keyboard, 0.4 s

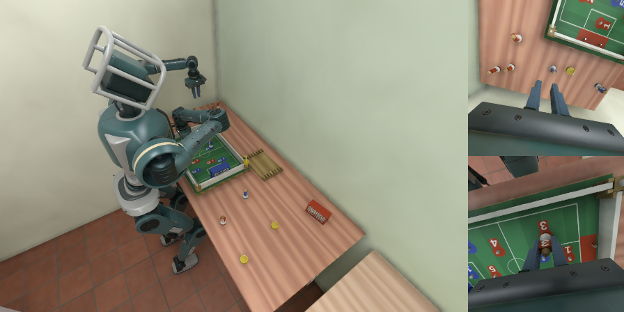R -274 859 931, -1 100 0, -54 0 84, 21. L -228 720 1234, 1 100 -1, -81 0 -59, 19. Base. Camera 925, 1 72 70, 100 -1 0

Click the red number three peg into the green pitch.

R> f18 x21
